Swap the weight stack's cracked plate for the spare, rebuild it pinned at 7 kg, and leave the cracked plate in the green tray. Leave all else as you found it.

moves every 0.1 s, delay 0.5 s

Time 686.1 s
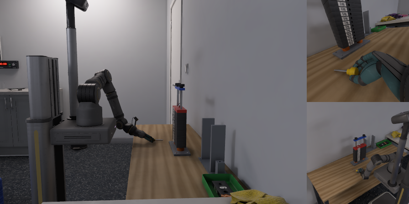C508 R497607610575558533541500409018t512523604i520555605m505554605e424510610

R501488499
hold
R500498499
hold
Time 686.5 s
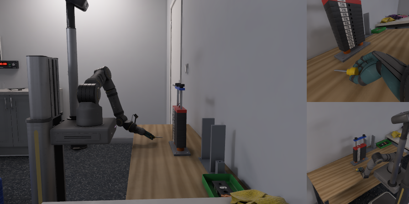C508 R498600610575558533541500409019t512523604i520554605m505554606e424503607

R500500499
R501499498500501500500
R502495492500503499500
R503490483500505498500
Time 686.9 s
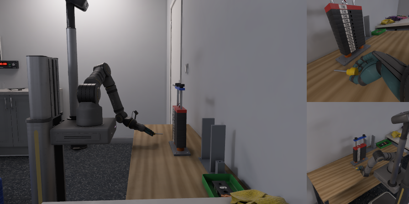C508 R498597610575558533541500409019t512522604i520554605m505554606e424500606

R505483472501508497500
R507478463501511496500e500486492
R508474455502514495500
R508472452501515494500
R509471451501515494500
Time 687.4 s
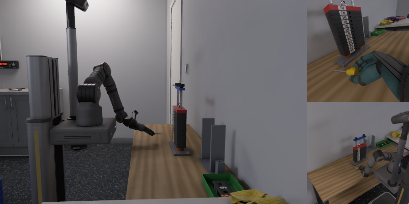C508 R498596607576557531538499407019t512522604i520554605m505554606e424499606

R509472453501514494500
R510476459501512495500
R511480466501510495500
R515487478501507497500
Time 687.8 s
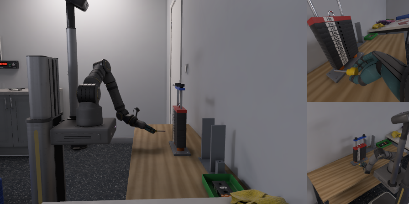C508 R501588593583552520524499403019t512522604i520554605m505554606e425494602

R516493488
R513497495500502499500
hold
hold
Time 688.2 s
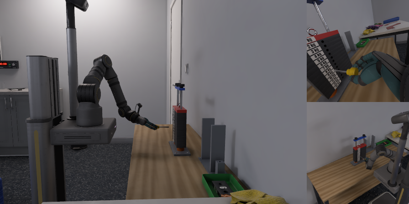C508 R504579578588546508509500400019t512522604i520554605m505554606e427488598

R501500500
hold
hold
R503500499
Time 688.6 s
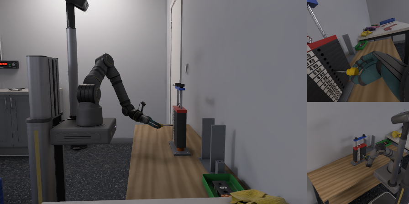C508 R508577575589545505505500400019t512522604i520554605m505554606e430488597

R505500499500499501500
R507500500e500502502
R507500500
R508499500
R508499499
R508500499
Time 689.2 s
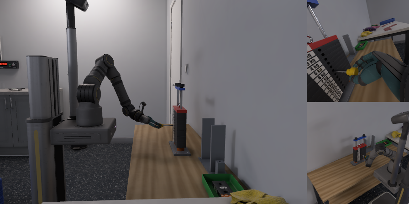C508 R509577575589545505506500400019t512522604i520554605m505554606e430489597

R507500499
R507500499
R507500499
R508500500
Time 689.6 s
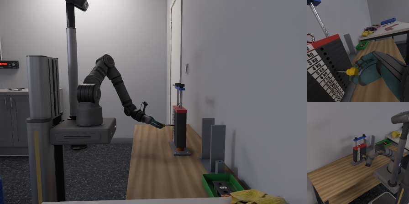C508 R512577575589545505506500400019t512522604i520554605m505554606e431489598

R508499500
R507499500
R507499499
R507500499
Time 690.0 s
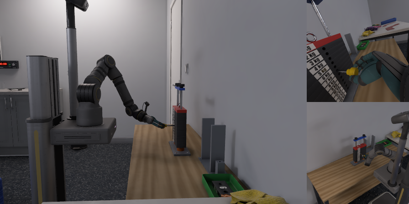C508 R514577575589546505506500400019t512522604i520554605m505554606e432490598

R508500499
R508500499
R508500499
R507500500
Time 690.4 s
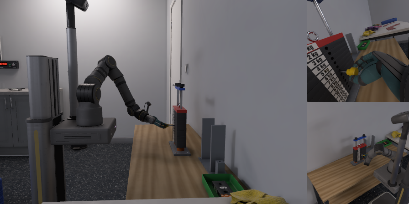C508 R516577575589546505506500400019t512522604i520554605m505554606e433490598

R507499500
R507499500
R507499499
R508500499
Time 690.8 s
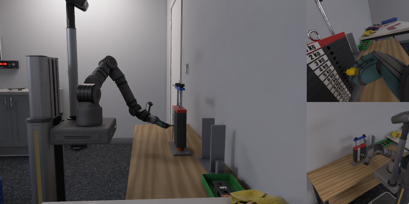C508 R519577575589546505506500400019t512522604i520554605m505554606e435491598

R508500499
R508500500
R507500499
R507500499
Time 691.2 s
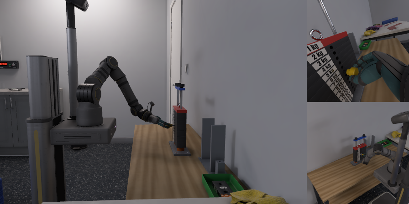C508 R521577576589546505506500400019t512522604i520554605m505554606e436492598

R507499499
R505499500
Rt502515496i499492498m501494498
R501500499t503516495m501493497
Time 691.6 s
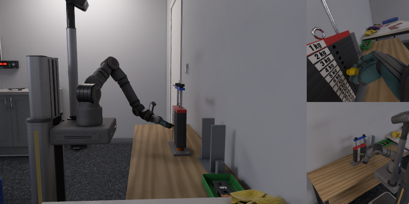C508 R524577576589546505506500400019t512522604i520554605m505554606e437493599

Rt503518495i498491498m500492497
Ri498491497
hold
hold
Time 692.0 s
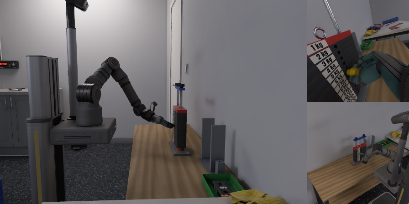C508 R525577576589546505506500400019t511522604i520554605m505554606e438493598

hold
Rt503517495
R501500500t501508498i500496499m500496499
Rt500499500i500501500m500501500
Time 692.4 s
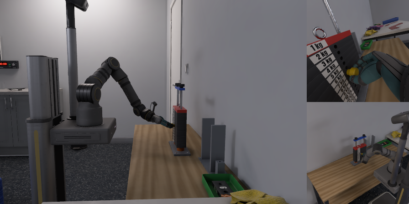C508 R525577576589546505506499400019t512522604i519554605m505553606e438493598

hold
Rt500499500i500502500m500502500
Rt500498500i500502500m500502500
Rt500497500i500503500m500503500
Rt501492500i500508500m500510500
Rt501489500i500512500m500513500
Rt501492500
Rm500505499
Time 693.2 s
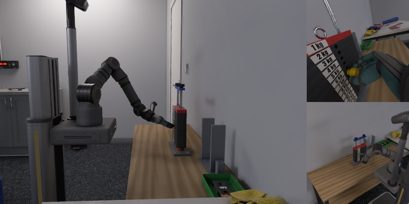C508 R525577576589545505506500400024t511520605i520557605m505556606e438493598

hold
hold
hold
hold
